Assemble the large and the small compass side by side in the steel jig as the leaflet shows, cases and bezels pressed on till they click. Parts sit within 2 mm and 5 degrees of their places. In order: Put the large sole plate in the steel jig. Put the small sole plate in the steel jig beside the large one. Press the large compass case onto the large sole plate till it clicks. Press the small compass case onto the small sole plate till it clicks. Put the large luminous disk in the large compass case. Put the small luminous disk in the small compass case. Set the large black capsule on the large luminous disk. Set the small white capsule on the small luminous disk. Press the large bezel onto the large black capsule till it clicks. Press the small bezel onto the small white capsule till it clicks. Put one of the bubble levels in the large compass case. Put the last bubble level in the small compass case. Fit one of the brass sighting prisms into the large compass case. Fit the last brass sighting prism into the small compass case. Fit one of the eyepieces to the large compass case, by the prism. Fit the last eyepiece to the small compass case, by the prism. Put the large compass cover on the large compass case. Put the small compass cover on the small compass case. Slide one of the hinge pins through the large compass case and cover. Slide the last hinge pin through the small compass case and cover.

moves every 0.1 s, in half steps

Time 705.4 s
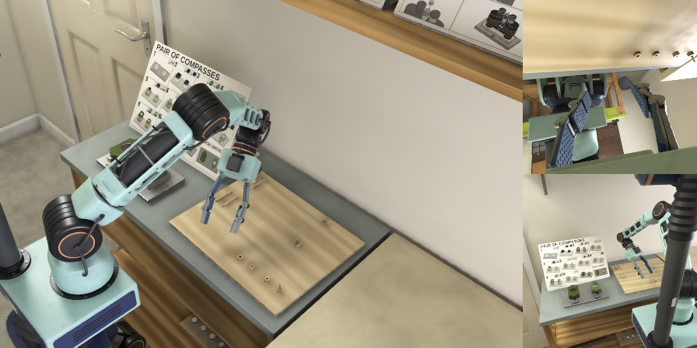C540 R483762509472563427594500465072e475665493

R550500447482466504500
R552500444481466505500
R550500447482466503500
R552500446481466501500e506508500
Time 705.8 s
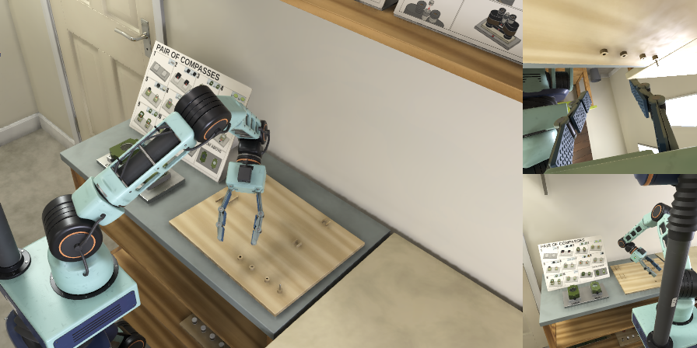C540 R494762497491551414599500489072e476667494

R552500446481466501500
R552502446481466501500
R551500449482466498500
R549500449483466496500
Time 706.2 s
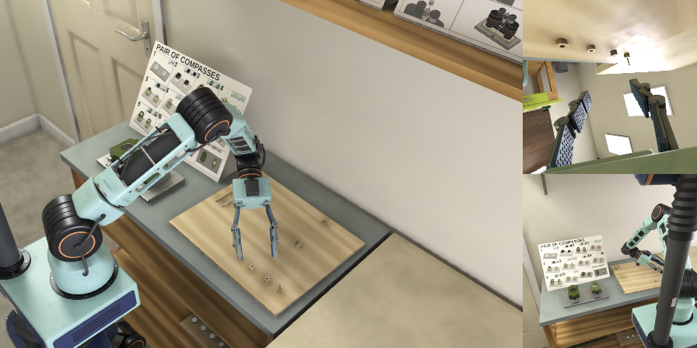C540 R506762485514538409599500515072e477668494

R549498449483468496500
R546500453483470496500e503500492
R540500459485474495500e505502492
R531504469490480495500
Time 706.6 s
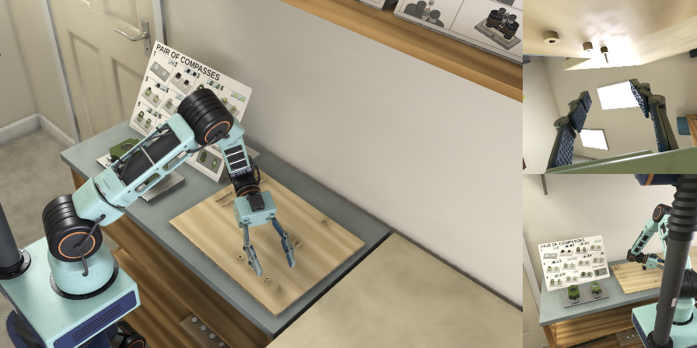C540 R516762475534527410594500535072e477668493

R520504480493486498500
R512506487497490499500
R506508493
hold
